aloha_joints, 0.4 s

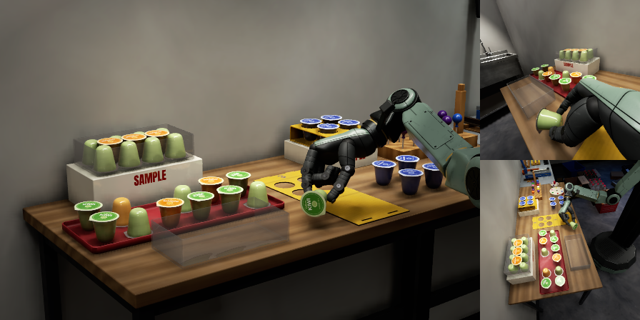R joints 45 23 84 56 -97 -20, 577 -199 65, 0 68 -73, 100 3 3, 16, tips 19 30 149, 20 78 150, 8 53 82, -14 48 73. Torso joints 625. Camera 9 1258 588, 44 -85 -28, -89 -46 -1
[0.784, 0.394, 1.458, 0.981, -1.700, -0.342, 0.14, 0.019, 0.030, 0.149, 0.020, 0.078, 0.150, 0.008, 0.053, 0.082, -0.014, 0.048, 0.073, 0.625]

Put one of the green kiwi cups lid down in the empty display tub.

[0.606, 0.333, 1.815, 0.649, -1.674, -0.386, 0.02, 0.020, 0.041, 0.147, 0.022, 0.067, 0.148, 0.008, 0.053, 0.077, -0.014, 0.050, 0.069, 0.624]
